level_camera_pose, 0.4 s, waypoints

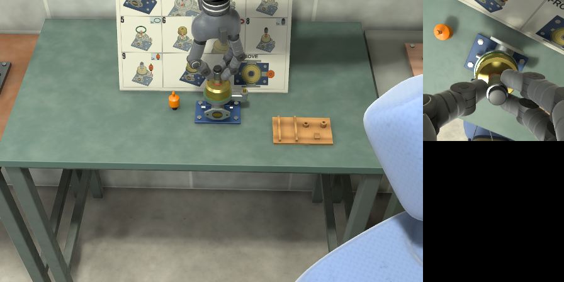R -2 924 1040, -1 100 0, 94 1 34, 12, tips 0 -17 176, 15 17 177, -15 18 178. Base. Camera 1070, -1 75 66, 100 1 0
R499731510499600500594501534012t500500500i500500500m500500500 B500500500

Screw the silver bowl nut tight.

R500731511500600500586500450000t500515494i500490497m500487496
